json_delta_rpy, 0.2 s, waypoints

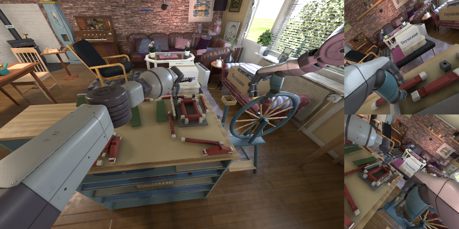R 599 -421 1133, 0 0 -100, 98 18 0, 30, tips 21 33 153, 29 83 154, 5 83 154. L 1010 -117 892, 0 0 -100, -100 -3 0, 17, tips 21 -38 154, 30 -75 155, 6 -75 155. Base. Head -6 42. Camera 213 -9 1415, 74 -8 -67, -11 -99 0

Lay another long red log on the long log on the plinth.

{"right": {"position": {"x": -0.2, "y": 0.0, "z": 0.2}, "grip": 0.26, "thumb": {"thumb_x": 0.2, "thumb_y": -0.6, "thumb_z": -0.1}, "index": {"index_x": 0.0, "index_y": -0.7, "index_z": 0.4}, "middle": {"middle_x": 0.0, "middle_y": -0.2, "middle_z": -0.1}}, "left": {"position": {"x": 0.1, "y": 0.0, "z": 9.6}, "rotation": {"roll": 0.1, "pitch": 0.0, "yaw": -0.1}, "grip": 0.00, "thumb": {"thumb_x": 2.1, "thumb_y": -19.0, "thumb_z": -6.0}, "index": {"index_x": 0.1, "index_y": 10.5, "index_z": -4.0}, "middle": {"middle_x": 0.0, "middle_y": 5.5, "middle_z": -3.0}}, "base": {"forward": -0.3, "left": 0.3, "turn_left": 0.0}}
